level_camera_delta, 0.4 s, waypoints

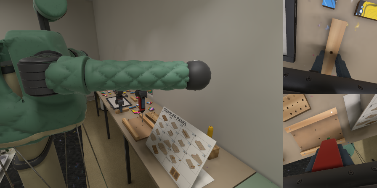R -11 467 995, -1 100 -1, 33 0 -94, 42. L -233 689 1359, 0 100 0, 45 0 -89, 29. Base. Camera 1515, -1 36 93, 100 3 0

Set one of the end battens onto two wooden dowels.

R500499500500500500490 L505465492500500500471 B500500500
